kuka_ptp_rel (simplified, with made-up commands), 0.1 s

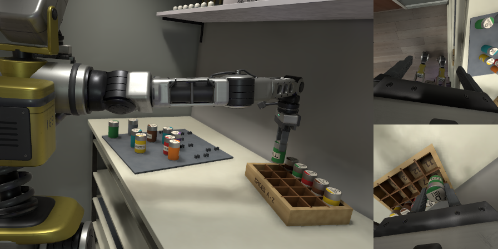R joints 51 100 -56 47 -83 91 -129, 193 -757 135, -1 -1 -100, 98 -22 -1, 42. L joints 117 20 -91 92 -64 97 -106, 402 37 272, 0 0 -100, 0 -100 0, 110. Torso joints 393. Base. Camera -685 -275 444, 95 -16 -27, -14 -99 10

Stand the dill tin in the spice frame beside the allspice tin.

R: PTP_REL {A1 -0.35, A2 0.01, A3 -3.14, A4 0.35, A5 2.42, A6 -2.54, A7 -0.14}
R: GRIP(36.3)
